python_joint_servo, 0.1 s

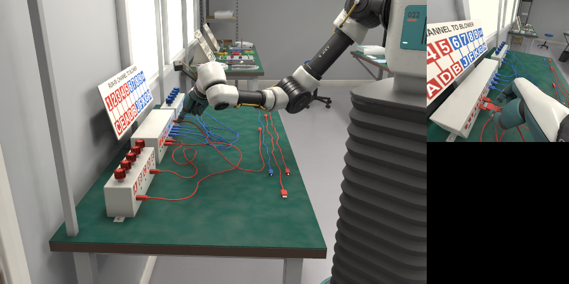R joints 19 29 85 -21 -106 130, 421 -569 143, 35 -38 -86, -72 -70 2, 5, tips 18 32 124, 16 58 125, 7 45 62, -10 43 56, -22 42 51. Torso joints 387. Base. Camera 1131 412 507, -61 -71 -35, -75 66 -1
arm.servo_j([0.327, 0.507, 1.481, -0.369, -1.845, 2.274])
arm.gripper.move(0.005)
arm.move_thumb(0.018, 0.032, 0.124)
arm.move_index(0.016, 0.058, 0.125)
arm.move_middle(0.007, 0.045, 0.062)
arm.move_ring(-0.010, 0.043, 0.056)
arm.move_little(-0.022, 0.042, 0.051)
torso.move(0.387)
base.move(0.000, 0.000, 0.000)

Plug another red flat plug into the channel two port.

arm.servo_j([0.303, 0.486, 1.418, -0.384, -1.758, 2.284])
arm.gripper.move(0.000)
arm.move_thumb(0.018, 0.041, 0.121)
arm.move_index(0.017, 0.048, 0.122)
arm.move_middle(0.006, 0.045, 0.063)
arm.move_ring(-0.010, 0.043, 0.055)
arm.move_little(-0.021, 0.042, 0.051)
